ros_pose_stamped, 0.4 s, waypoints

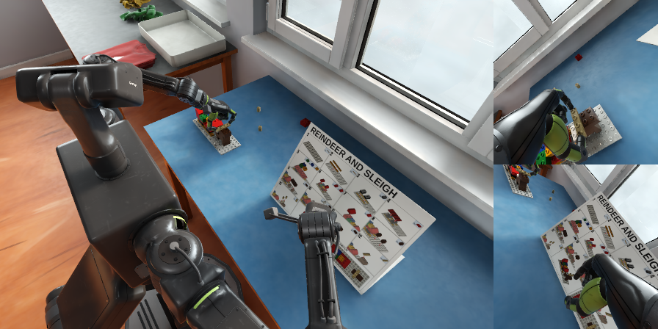R 381 -243 145, 1 -1 -100, 82 57 0, 22, tips 15 21 124, 15 72 125, 6 43 74, -10 40 66, -21 39 60. L 439 312 88, -1 -6 -100, -100 4 0, 36, tips 16 -12 111, 15 -82 111, 6 -45 63, -10 -43 56, -22 -42 51. Base. Camera 32 -482 875, 36 55 -75, 82 -57 -2
right_pose: {position: {x: 0.3806, y: -0.2426, z: 0.1453}, orientation: {x: 0.465, y: 0.885, z: -0.002, w: 0.004}}
right_gripper: {position: 0.0219}
right_thumb: {thumb_x: 0.0152, thumb_y: 0.0209, thumb_z: 0.1244}
right_index: {index_x: 0.0150, index_y: 0.0725, index_z: 0.1253}
right_middle: {middle_x: 0.0065, middle_y: 0.0431, middle_z: 0.0742}
right_ring: {ring_x: -0.0098, ring_y: 0.0402, ring_z: 0.0659}
right_little: {little_x: -0.0215, little_y: 0.0393, little_z: 0.0597}
left_pose: {position: {x: 0.4390, y: 0.3120, z: 0.0883}, orientation: {x: 0.693, y: -0.720, z: 0.018, w: 0.021}}
left_gripper: {position: 0.0363}
left_thumb: {thumb_x: 0.0156, thumb_y: -0.0122, thumb_z: 0.1108}
left_index: {index_x: 0.0153, index_y: -0.0818, index_z: 0.1111}
left_middle: {middle_x: 0.0065, middle_y: -0.0453, middle_z: 0.0633}
left_ring: {ring_x: -0.0105, ring_y: -0.0432, ring_z: 0.0565}
left_little: {little_x: -0.0220, little_y: -0.0419, little_z: 0.0512}
base: {forward: 0.0000, left: 0.0000, turn_left: 0.000}

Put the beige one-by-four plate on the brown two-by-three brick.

right_pose: {position: {x: 0.3806, y: -0.2426, z: 0.1454}, orientation: {x: 0.465, y: 0.885, z: -0.002, w: 0.004}}
right_gripper: {position: 0.0220}
right_thumb: {thumb_x: 0.0153, thumb_y: 0.0216, thumb_z: 0.1244}
right_index: {index_x: 0.0149, index_y: 0.0718, index_z: 0.1253}
right_middle: {middle_x: 0.0057, middle_y: 0.0433, middle_z: 0.0741}
right_ring: {ring_x: -0.0099, ring_y: 0.0402, ring_z: 0.0657}
right_little: {little_x: -0.0209, little_y: 0.0395, little_z: 0.0590}
left_pose: {position: {x: 0.4391, y: 0.3111, z: 0.0889}, orientation: {x: 0.693, y: -0.720, z: 0.018, w: 0.021}}
left_gripper: {position: 0.0463}
left_thumb: {thumb_x: 0.0154, thumb_y: -0.0049, thumb_z: 0.1219}
left_index: {index_x: 0.0150, index_y: -0.0885, index_z: 0.1232}
left_middle: {middle_x: 0.0065, middle_y: -0.0448, middle_z: 0.0688}
left_ring: {ring_x: -0.0105, ring_y: -0.0422, ring_z: 0.0605}
left_little: {little_x: -0.0215, little_y: -0.0404, little_z: 0.0537}
base: {forward: 0.0001, left: 0.0000, turn_left: 0.000}
